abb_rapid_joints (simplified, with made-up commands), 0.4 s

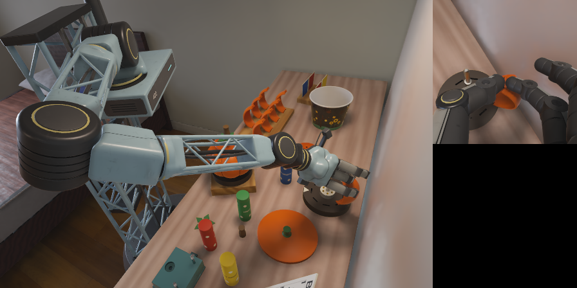R joints 80 86 62 115 36 -17 -53, 743 -202 183, 74 28 -61, 50 -84 21, 0, tips 0 -12 175, 30 51 178, 0 11 175, -30 50 178. Torso joints 693. Base. Camera 510 -794 818, -17 75 -64, 99 10 -14
MoveAbsJ [80.1,86.0,62.2,114.9,36.4,-16.6,-52.8], v10, fine, tool0;
g_MoveTo 0.0;
Set_thumb [0.0,-11.9,174.9];
Set_index [30.3,50.6,178.3];
Set_middle [0.0,11.0,174.9];
Set_ring [-30.3,50.3,178.2];
Set_torso [692.7];
Set_base [0.0,0.0,0.0];

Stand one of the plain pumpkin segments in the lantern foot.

MoveAbsJ [80.1,86.4,62.1,114.9,36.0,-16.8,-52.8], v10, fine, tool0;
Set_thumb [0.0,-4.6,171.7];
Set_index [30.3,51.4,178.8];
Set_middle [0.0,-1.6,169.1];
Set_ring [-30.3,50.1,178.3];
